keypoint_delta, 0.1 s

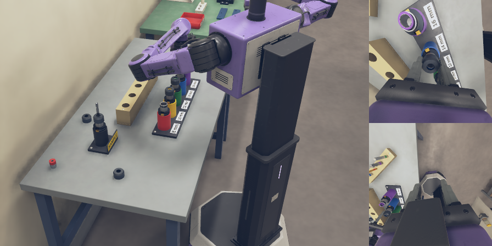R 350 852 1994, 0 100 0, 100 0 -1, 54. L -6 982 1746, 0 100 -1, 65 0 -76, 41. Base. Camera 1125, 1 60 80, 100 -1 0

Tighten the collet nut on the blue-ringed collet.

R500500500 L501500500472500530528500472 B500500500
